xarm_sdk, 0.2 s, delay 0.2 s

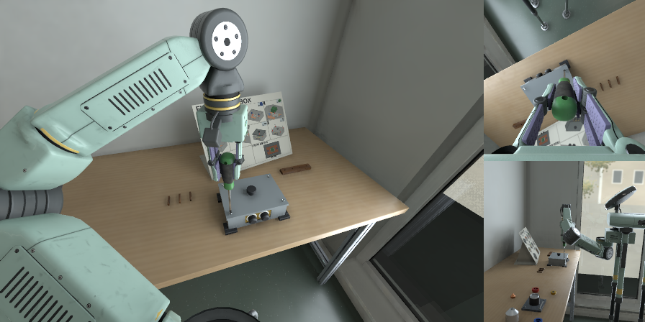R 538 -72 234, 0 0 -100, 42 91 0, 31. Base. Head -16 37. Camera 239 -23 490, 77 -21 -61, -27 -96 0
arm.set_servo_cartesian([538.4, -71.7, 233.6, -179.8, 0.0, 155.0])
arm.set_gripper_position(216)
base.move(0.0, 0.0, 0.0)
head.move(-15.6, 37.4)

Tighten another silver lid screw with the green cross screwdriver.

arm.set_servo_cartesian([538.3, -73.5, 241.9, -179.8, 0.0, 191.2])
arm.set_gripper_position(0)
base.move(0.0, -0.1, 0.0)
head.move(-15.5, 37.4)
